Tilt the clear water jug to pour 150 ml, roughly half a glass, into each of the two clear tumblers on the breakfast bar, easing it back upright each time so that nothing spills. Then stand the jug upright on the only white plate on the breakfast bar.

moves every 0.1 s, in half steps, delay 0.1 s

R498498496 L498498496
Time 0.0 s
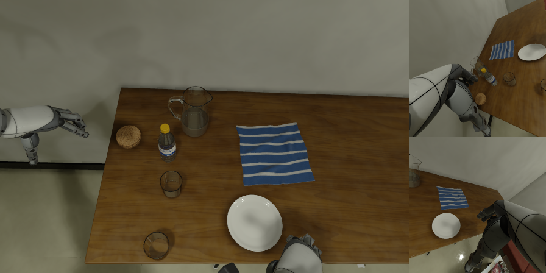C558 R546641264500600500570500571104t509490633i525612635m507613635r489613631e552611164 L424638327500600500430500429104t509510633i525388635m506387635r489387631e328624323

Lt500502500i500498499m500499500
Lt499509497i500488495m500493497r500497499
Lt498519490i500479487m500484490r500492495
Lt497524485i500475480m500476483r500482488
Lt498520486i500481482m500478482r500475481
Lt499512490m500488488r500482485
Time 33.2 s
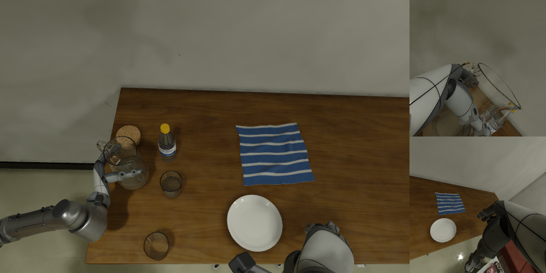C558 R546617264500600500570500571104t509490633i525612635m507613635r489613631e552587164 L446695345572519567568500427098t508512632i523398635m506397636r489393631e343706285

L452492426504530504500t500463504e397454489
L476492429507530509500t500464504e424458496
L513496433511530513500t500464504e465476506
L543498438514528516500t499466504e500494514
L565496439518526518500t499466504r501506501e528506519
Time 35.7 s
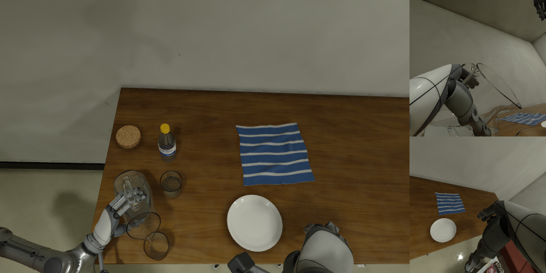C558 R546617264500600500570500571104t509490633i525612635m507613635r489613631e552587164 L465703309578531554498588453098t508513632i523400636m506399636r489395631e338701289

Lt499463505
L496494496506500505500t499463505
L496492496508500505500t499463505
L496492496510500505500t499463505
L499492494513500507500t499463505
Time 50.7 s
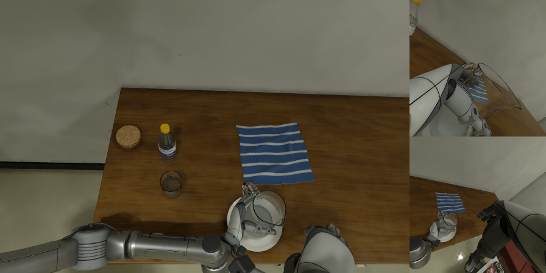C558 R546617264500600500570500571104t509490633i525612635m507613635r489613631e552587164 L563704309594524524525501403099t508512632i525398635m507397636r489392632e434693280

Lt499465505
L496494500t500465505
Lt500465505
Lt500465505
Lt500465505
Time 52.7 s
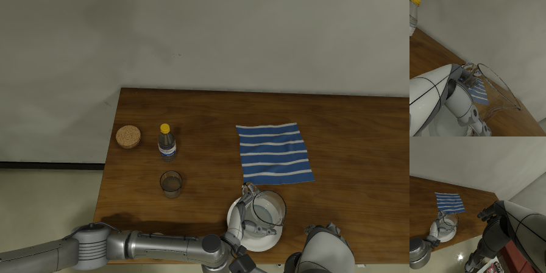C558 R547617264500600500570500571104t509490633i525612635m507613635r489613631e552587164 L563704310594524524525501403101t508513631i523397635m506396636r489392632e434693280

Lt500504498i500497500m500497500r500497500
Lt499507497i500493500m500491499r500493498
L496498500t499509496i501483495m500485495r500489496
Li502482493r500491496
Lt500502499i502485493r500494497
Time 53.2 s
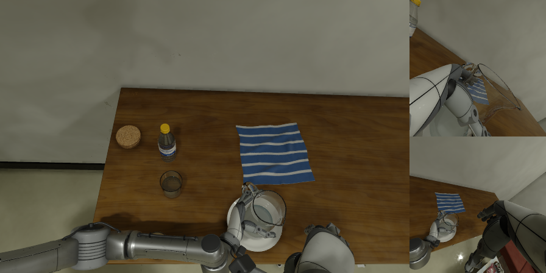C558 R546617264500600500570500571104t509490633i525612635m507613635r489613631e552587164 L562704309594524524525501403104t507522627i524384633m506384633r489382629e434693280

Lt500499500i501497498
L496500500t500498501i500504501
L490506499t500497501
L483514494t500497501i500503501
L473512489t500497501
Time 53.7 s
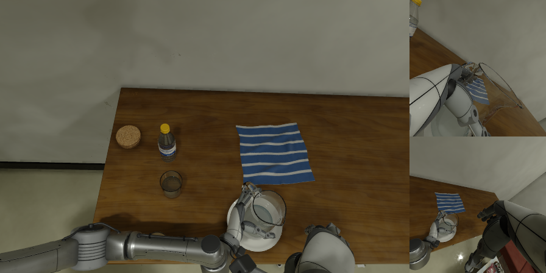C558 R547617264500600500570500571104t509490633i525612635m507613635r489613631e552587164 L561706309594524524525501403104t508520627i525379630m506379631r489379627e433694280

L464504484
L458490479
L460474476
L465446472
L467420470e491500513
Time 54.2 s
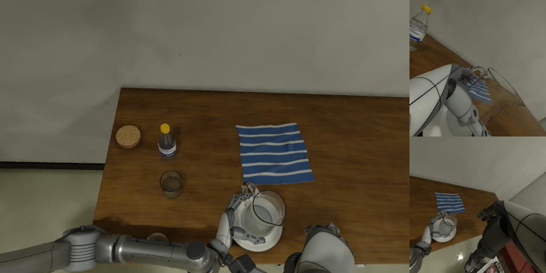C558 R546617264500600500570500571104t509490633i525612635m507613635r489613631e552587164 L553703304594525524525501403104t508518628i525379630m506379631r489379627e426699280

L469402466500500498500e500492516
L471396467
L471394467
L467394468
L459398469
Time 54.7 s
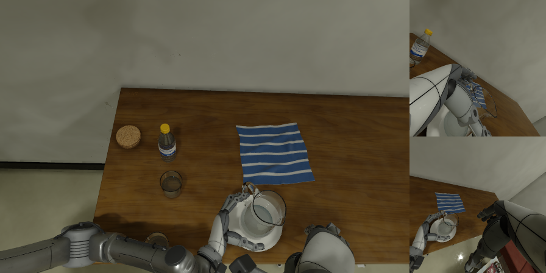C558 R547617264500600500570500571104t509490633i525612635m507613635r489613631e552587164 L546679296594524524525501403104t508518628i525379630m506379631r489379627e425698282

L449404472e509488513
L440410475e506488517
L438418481
L451438487
L467458490
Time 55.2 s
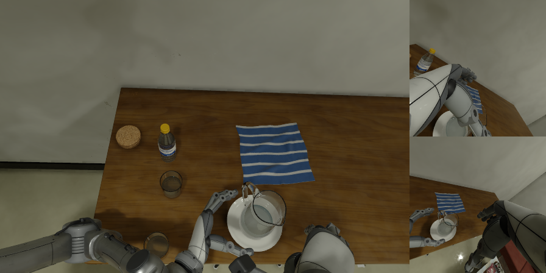C558 R546617264500600500570500571104t509490633i525612635m507613635r489613631e552587164 L531656289594524524525501403104t508518628i525379630m506379631r489379627e427696285

L485478494
hold
R496498500
L496498500
hold
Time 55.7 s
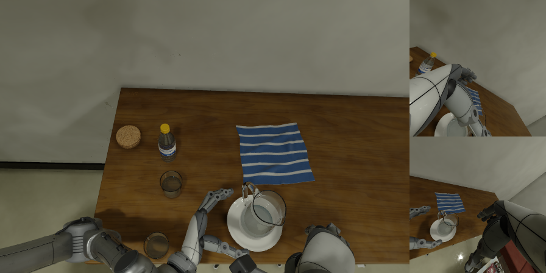C558 R547617264500600500570500571104t509490633i525612635m507613635r489613631e552587164 L530654289594524524525501403104t508518628i525379630m506379631r489379627e428695285

hold
L494498501
L494498503
hold
hold
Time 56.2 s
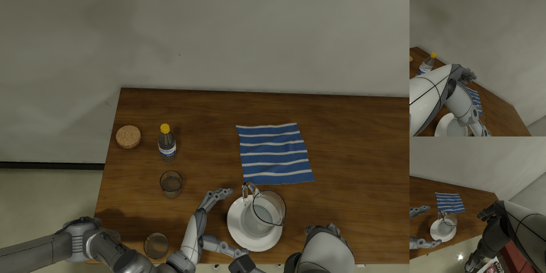C558 R546617264500600500570500571104t509490633i525612635m507613635r489613631e552587164 L529653289594524524525501403104t508518628i525379630m506379631r489379627e427696285

hold
hold
hold
hold
hold
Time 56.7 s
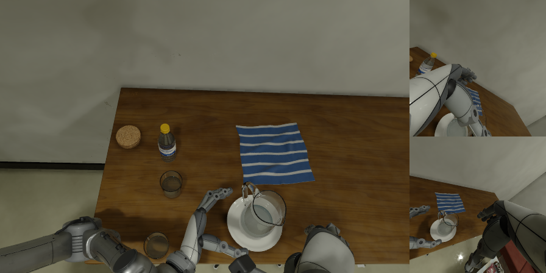C558 R546617264500600500570500571104t509490633i525612635m507613635r489613631e552587164 L529653289594524524525501403104t508518628i525379630m506379631r489379627e427696285

hold
hold
hold
hold
hold
